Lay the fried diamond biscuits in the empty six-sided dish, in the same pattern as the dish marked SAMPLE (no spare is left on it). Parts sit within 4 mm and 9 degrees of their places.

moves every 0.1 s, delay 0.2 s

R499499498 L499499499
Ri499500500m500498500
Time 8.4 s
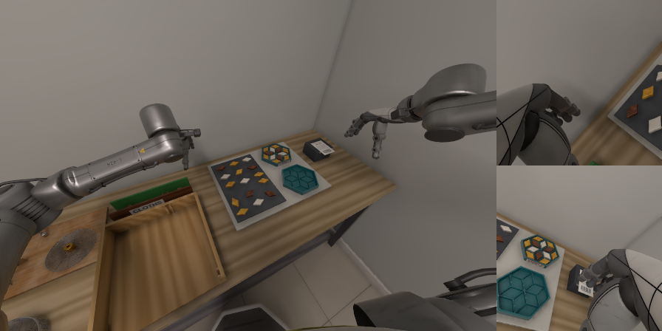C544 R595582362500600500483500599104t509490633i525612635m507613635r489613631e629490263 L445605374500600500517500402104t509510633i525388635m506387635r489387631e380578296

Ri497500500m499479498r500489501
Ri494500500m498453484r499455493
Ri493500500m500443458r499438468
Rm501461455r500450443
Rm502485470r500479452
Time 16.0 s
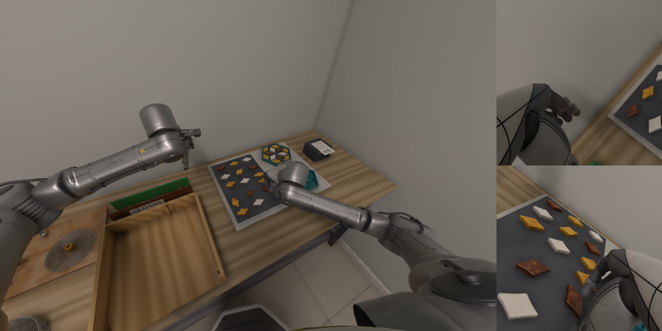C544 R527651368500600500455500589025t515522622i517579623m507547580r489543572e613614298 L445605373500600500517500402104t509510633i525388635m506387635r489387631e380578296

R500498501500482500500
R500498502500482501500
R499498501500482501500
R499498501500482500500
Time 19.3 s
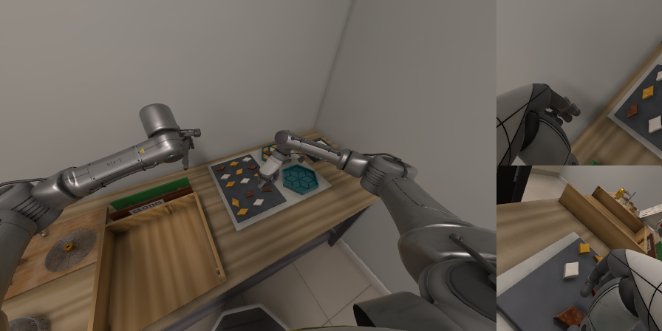C544 R525653373500600500420500440025t515522622i517579623m507547580r489543572e599588327 L445605373500600500517500402104t509510633i525388635m506387635r489387631e380578296

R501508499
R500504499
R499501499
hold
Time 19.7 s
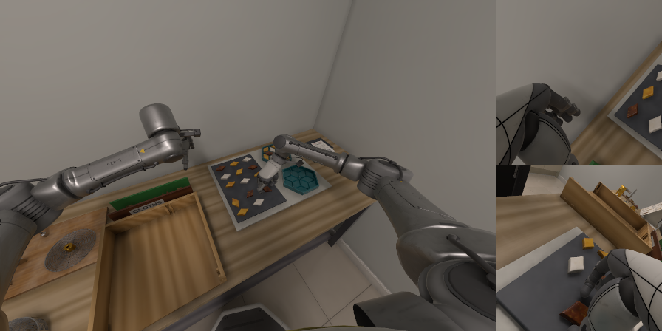C544 R525658373500600499420500440025t515522622i517579623m507547580r489543572e598589327 L445605373500600500517500402104t509510633i525388635m506387635r489387631e380578295

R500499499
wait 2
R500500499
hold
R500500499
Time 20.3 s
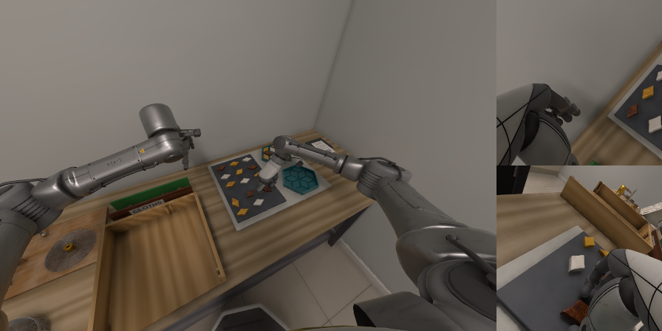C544 R525658373500600500420500440025t515522622i517579623m507547580r489543572e598590327 L445605373500600500517500402104t509510633i525388635m506387635r489387631e380578295

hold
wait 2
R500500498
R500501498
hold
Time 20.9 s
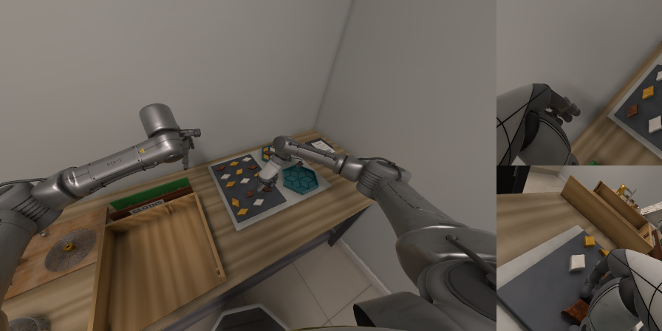C544 R525659373500600500420500440025t515522622i517579623m507547580r489543572e598590327 L445605373500600500517500402104t509510633i525388635m506387635r489387631e380578295

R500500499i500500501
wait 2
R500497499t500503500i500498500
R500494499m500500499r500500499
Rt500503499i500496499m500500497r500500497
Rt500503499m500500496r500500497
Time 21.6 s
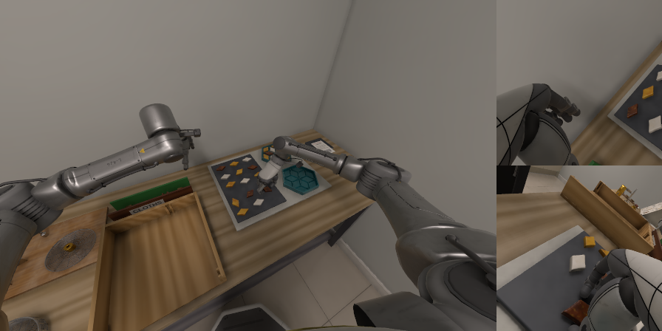C544 R525658373500600500420500440023t515523622i517578623m507547580r489543572e598590327 L445605373500600500517500402104t509510633i525388635m506387635r489387631e380578296

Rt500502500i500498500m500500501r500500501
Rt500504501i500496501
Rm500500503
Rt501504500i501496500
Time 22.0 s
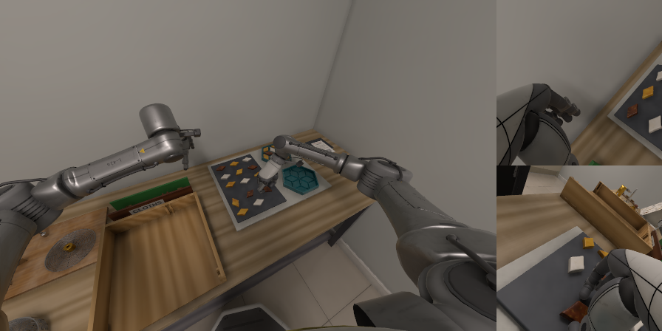C544 R525658373500600500420500440018t516526622i517574623m507547578r489543570e598589327 L445605373500600500517500402104t509510633i525388635m506387635r489387631e380578296

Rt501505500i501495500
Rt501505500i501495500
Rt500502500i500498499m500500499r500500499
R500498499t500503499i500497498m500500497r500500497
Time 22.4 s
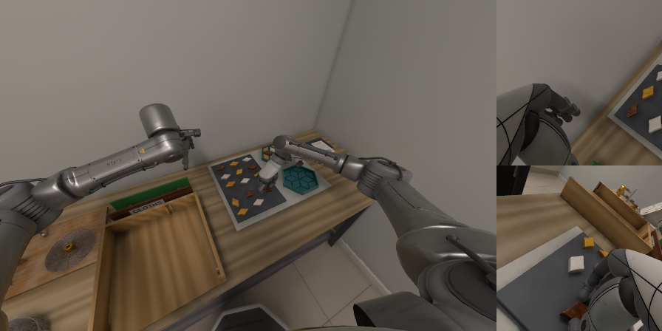C544 R525657373500600500420500440012t516530622i518570624m507547580r489543571e598589327 L445605373500600500517500402104t509510633i525388635m506387635r489387631e380578296

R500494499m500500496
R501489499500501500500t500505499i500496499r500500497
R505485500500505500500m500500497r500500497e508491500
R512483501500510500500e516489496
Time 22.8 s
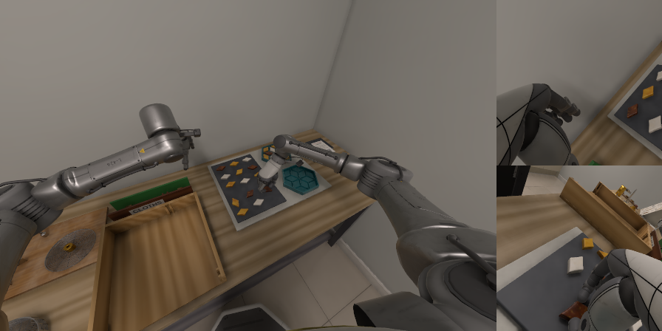C544 R525656373500600500420500440012t516530622i518570623m507547577r489543569e599588327 L445605373500600500517500402104t509510633i525388635m506387635r489387631e380578295

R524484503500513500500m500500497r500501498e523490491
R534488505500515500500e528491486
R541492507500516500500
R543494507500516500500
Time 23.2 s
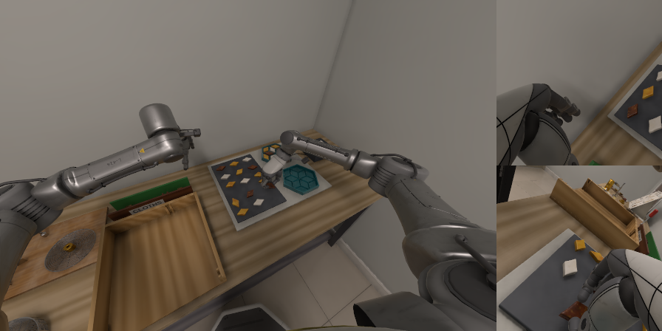C544 R532650374500600500412500453011t516531623i518570624m507547573r489544565e609584323 L445605373500600500517500402104t509510633i525388635m506387635r489387631e380578296

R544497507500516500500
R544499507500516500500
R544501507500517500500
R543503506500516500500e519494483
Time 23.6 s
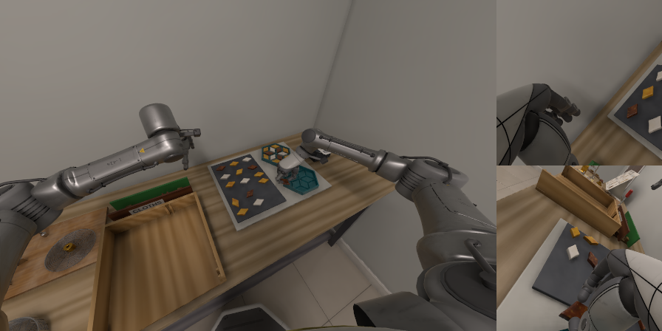C544 R551648378500600500403500475011t516531623i518570624m507547573r489544565e621580315 L445605373500600500517500402104t509510633i525388635m506387635r489387631e380578296

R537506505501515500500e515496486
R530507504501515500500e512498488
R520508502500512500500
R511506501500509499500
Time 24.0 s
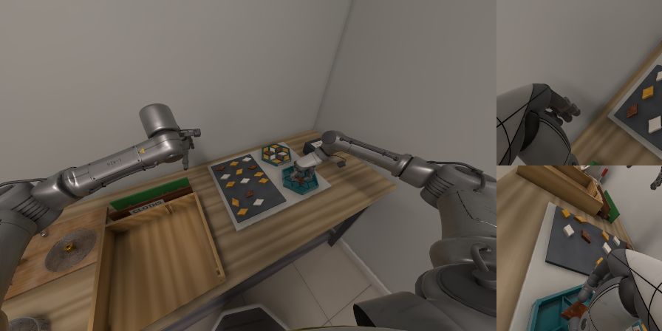C544 R567650381500600500400500498011t516531623i518570624m507547573r489544565e629578307 L445605373500600500517500402104t509510633i525388635m506387635r489387631e380578296

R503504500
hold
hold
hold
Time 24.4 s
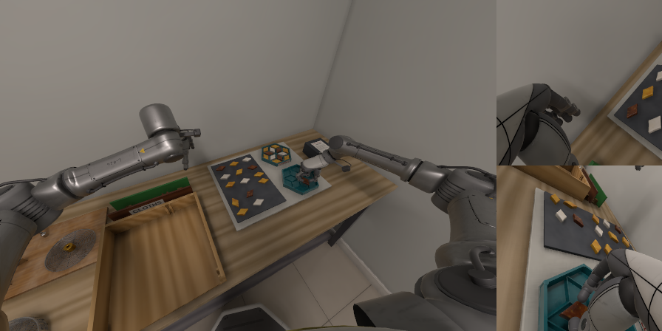C544 R572653382500600500400500509011t516531623i518570624m507547573r489544565e630579306 L445605373500600500517500402104t509510633i525388635m506387635r489387631e380578296

hold
R499504498
R499508498t500503499i501497499
R499509498t500501500i500499500
R500506499t500499500i500501500
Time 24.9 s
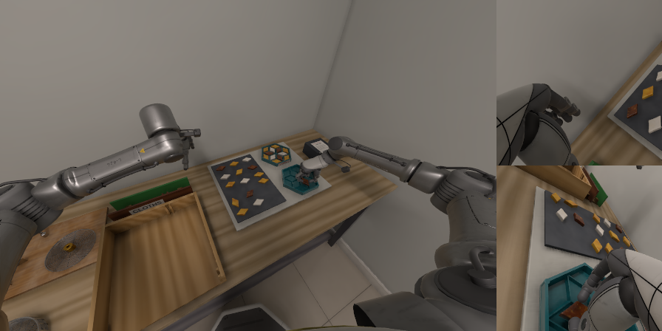C544 R572655382500600500400500509011t516531623i518570624m507547573r489544565e630580306 L445605373500600500517500402104t509510633i525388635m506387635r489387631e380578296

R500503499
R499499499t500498500i500502500
R499493499t499496500i499504500m500500503r500499503
R498488499t499495500i499505500m500500505r500499504
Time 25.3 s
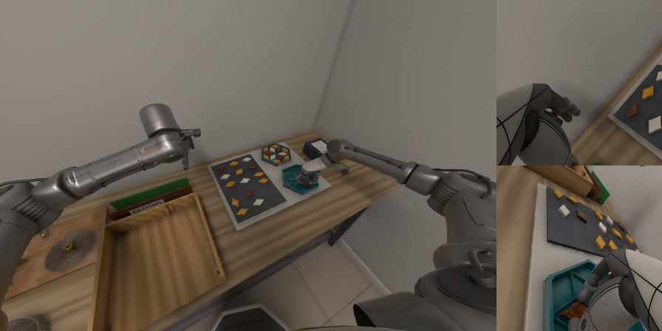C544 R572657382500600500400500509013t516530623i518571624m507547573r489544565e630581306 L445605373500600500517500402104t509510633i525388635m506387635r489387631e380578296

R492486496500499500500m500500506r500499504
R482487493500498500500r500500503
R470489489500498500500m500500502
R460491486500497501500m500500501
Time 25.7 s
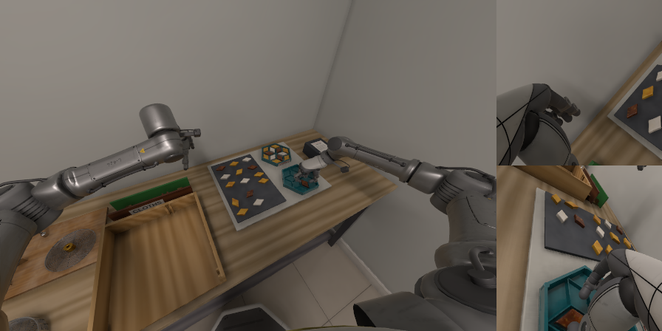C544 R569652381500600500400500508020t515525623i517576624m507547579r489543570e630579306 L445605373500600500517500402104t509510633i525388635m506387635r489387631e380578296

R454493484r500500501e490502511
R452494484500498500500
R452496483500497500500
R451497483
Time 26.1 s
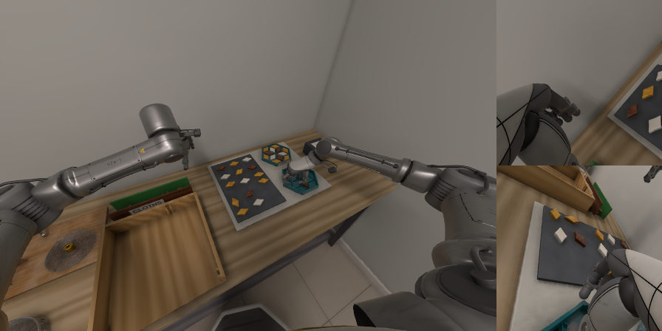C544 R550649375500600500400500504020t515525623i517576624m507547580r489543571e627579309 L445605373500600500517500402104t509510633i525388635m506387635r489387631e380578296

R451498483501498500500
R451498483501497501500
R451499483500497501500
R452500483500498500500
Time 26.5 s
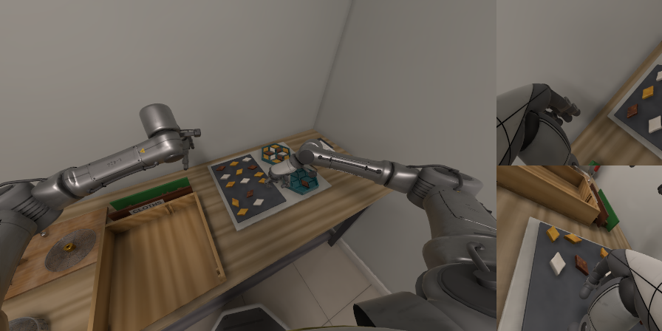C544 R530649368500600500400500500020t515525623i517576624m507547580r489543571e620584314 L445605373500600500517500402104t509510633i525388635m506387635r489387631e380578296

R452500483500498500500
R451501483500497501500
R451503483
R453504483501498500500
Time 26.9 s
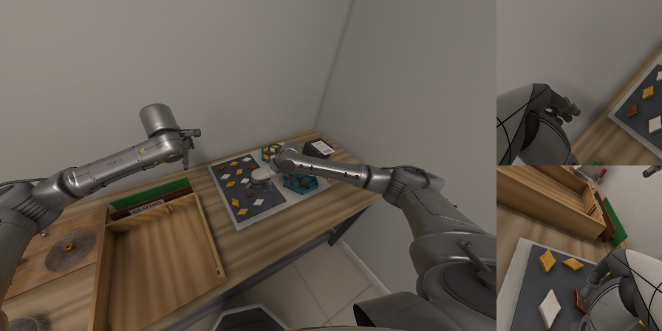C544 R509649361500600499400500497020t515525623i517576624m507547580r489543571e609590320 L445605373500600500517500402104t509510633i525388635m506387635r489387631e380578296

R459505485501497500500
R467505487
R477505491500498501500
R487506494
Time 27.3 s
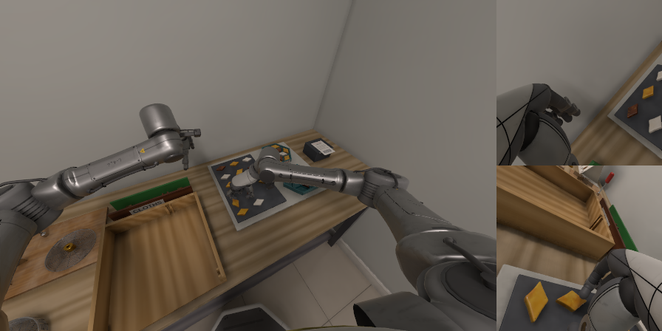C544 R492652355501600500400501493020t515525623i517576624m507547580r489543571e596596324 L445605373500600500517500402104t509510633i525388635m506387635r489387631e381578296

R495504497
R499501499
hold
hold
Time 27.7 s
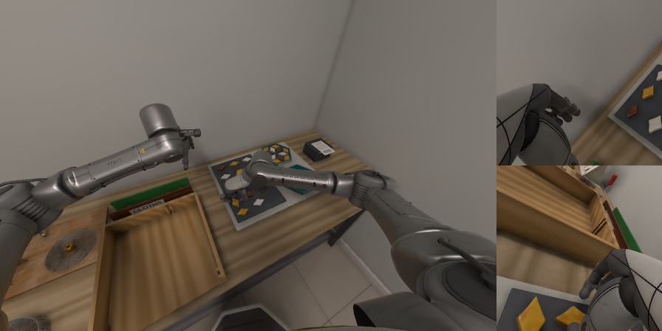C544 R488654354500600500400500492020t515525623i517576624m507547580r489543571e593598325 L445605373500600500517500402104t509510633i525388635m506387635r489387631e380578296

hold
hold
R501499499
hold
R501499499
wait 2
R501505500
R501510500500501500500t500502500i500498500
R501509499t501506500i501494500
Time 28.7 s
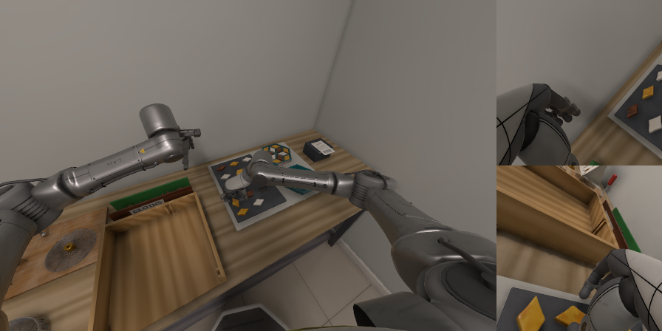C544 R488655354500600500400500492020t515525623i517576624m507547580r489543571e593599324 L445605373500600500517500402104t509510633i525388635m506387635r489387631e380578296

R501504499
R500501499t501506500i501494500
R500500499t501506500i501494500
Rt500502499i500498499
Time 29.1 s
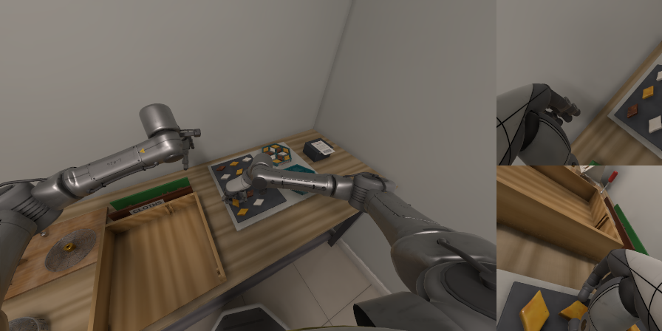C544 R488657355500600500400500493012t516530623i518571624m507547580r489543571e593600324 L445605373500600500517500402104t509510633i525388635m506387635r489387631e380578296

R500499499t500504498i500496498m500500498r500500498
R500495499t500504498m500500496r500500497
R501489499t501506499r500500497
R508485502500501501500m500500497r500500497
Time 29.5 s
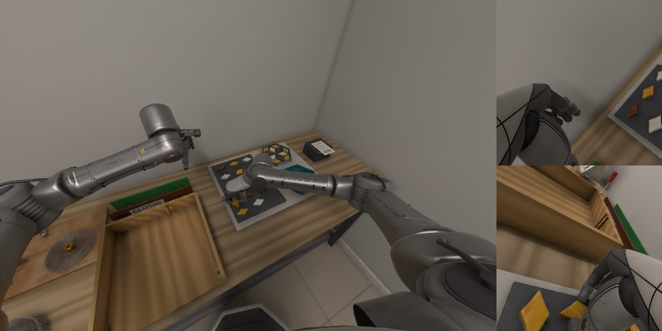C544 R488657354500600500400500493011t516531622i518570624m507547578r489543570e593600324 L445605373500600500517500402104t509510633i525388635m506387635r489387631e380578296

R517483506500502502500m500500497r500500497e515488500
R529485511500503503500e524485497
R539488516500503503500i501495498m500500498r500501498
R546491520500503503500
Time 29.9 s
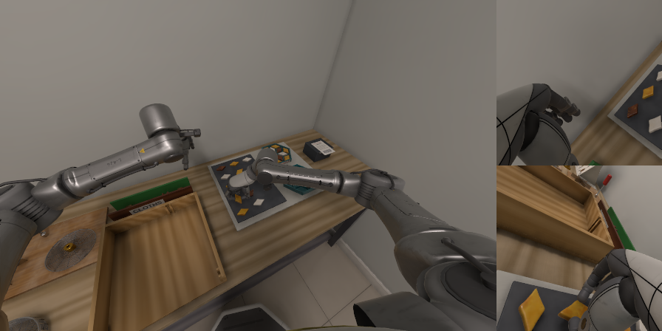C544 R495650357497600500400497496011t516532623i518570624m507547574r489543566e600595323 L445605373500600500517500402104t509510633i525388635m506387635r489387631e380578296

R549494521500503503500
R550496521500503504500
R550497521499503503500
R550499521499503503500
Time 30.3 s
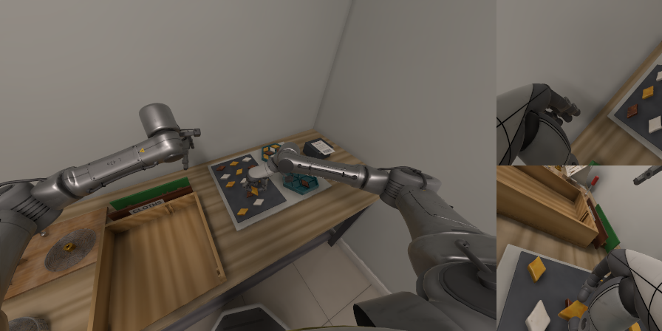C544 R515648366492600500400492500011t516531623i518570624m507547573r489544565e614589317 L445605373500600500517500402104t509510633i525388635m506387635r489387631e380578296

R550500521500503503500
R549502521500503503500
R548503520500503503500
R542505517500503503500
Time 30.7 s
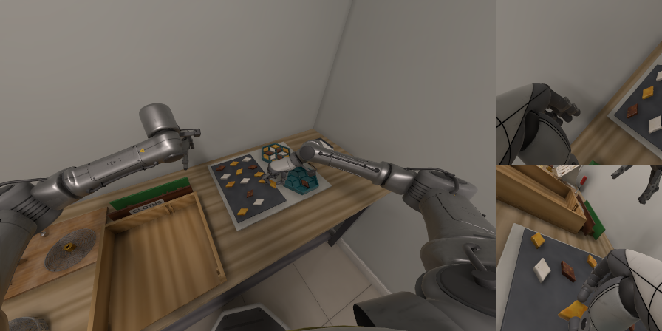C544 R536648376487599500401487505011t516531623i518570624m507547573r489544565e623585311 L445605373500600500517500402104t509510633i525388635m506387635r489387631e380578296

R535507514500503502500
R523507509501502502500
R513507505501502501500
R505504501
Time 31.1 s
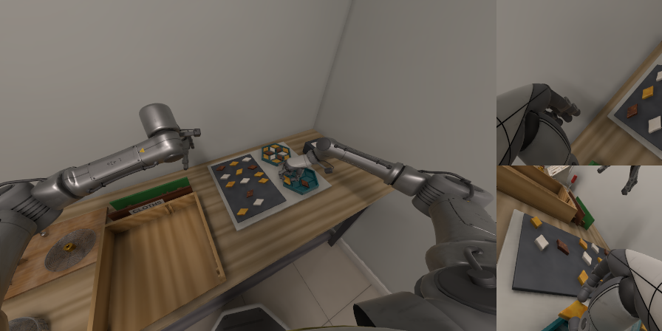C544 R551651382482598501402482508011t516531623i518570624m507547573r489544565e625586308 L445605373500600500517500402104t509510633i525388635m506387635r489387631e380578296

hold
hold
hold
hold
R499498499
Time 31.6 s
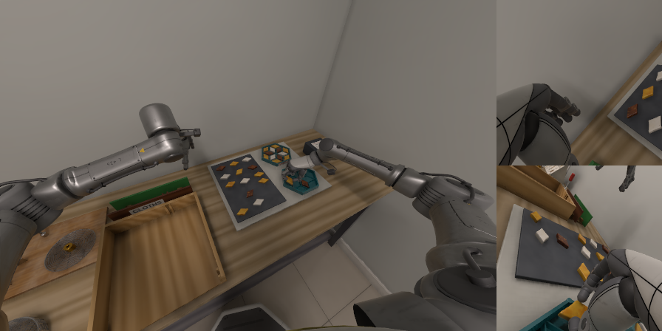C544 R553652383482598502402482509011t516531623i518570624m507547573r489544565e626587307 L445605373500600500517500402104t509510633i525388635m506387635r489387631e380578296

R498498499
hold
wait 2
R499504499500499500500e495501505
R499509499500498501500t500504499i500496499
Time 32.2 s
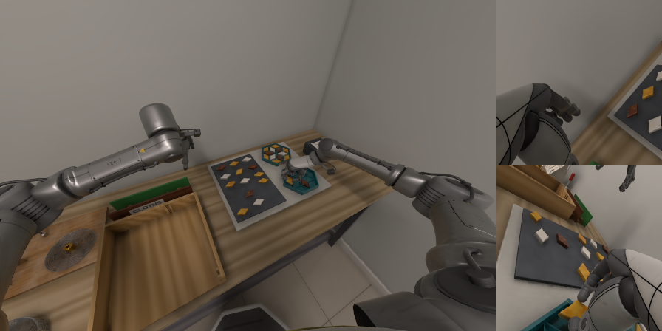C544 R552652383482598502402482509011t516531623i518570624m507547573r489544565e626587307 L445605373500600500517500402104t509510633i525388635m506387635r489387631e380578296

R500509500500498500500t500501500i500499500
R500506499t500499500i500501500
hold
Rt500498500i500502500
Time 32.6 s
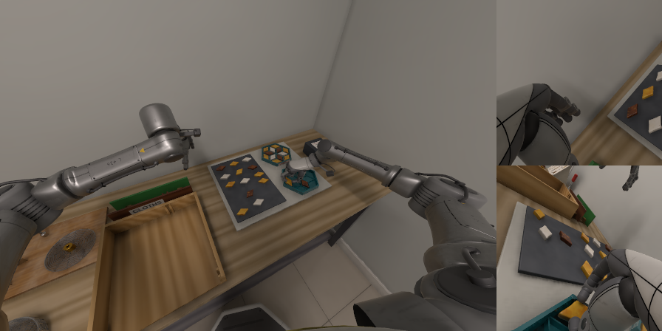C544 R553656383482598501402482507011t516531623i518570624m507547573r489544565e624588308 L445605373500600500517500402104t509510633i525388635m506387635r489387631e380578296

R499494499t499496500i499504500m500500503r500499503
R498489499t499494499i499505499m500500505r500499505
R490485498500502499500m500500505
R480486498500504498500m500500504r500500503
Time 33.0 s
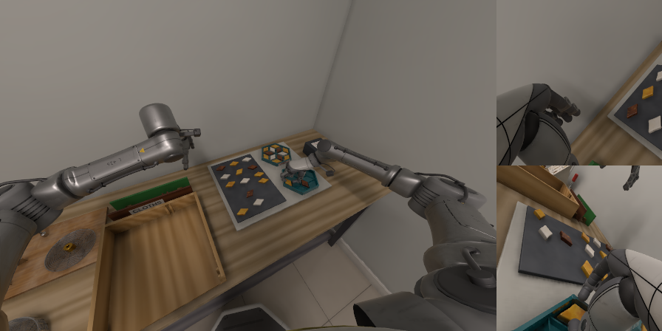C544 R552654383482598501402482507017t516527623i517575624m507547576r489543568e624587308 L445605373500600500517500402104t509510633i525388635m506387635r489387631e380578296

R466488497500506497500r500500502
R455490497500507497500
R447493497500507497500t500501500m500500501
R445496497500506497500e475504520
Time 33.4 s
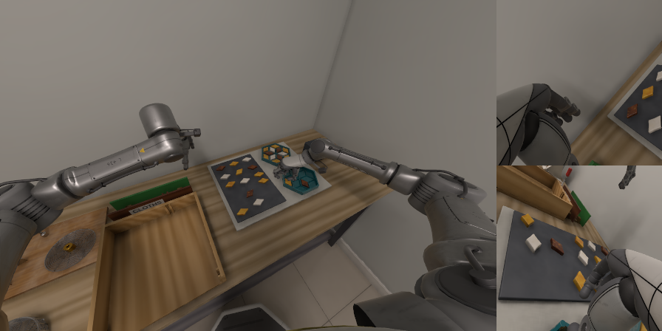C544 R539649383486599502402486515021t515525622i517576623m507547579r489543571e622586312 L445605373500600500517500402104t509510633i525388635m506387635r489387631e380578296

R444497496500506497500
R443498496500507497500
R443500496500507497500
R444501497500507497500
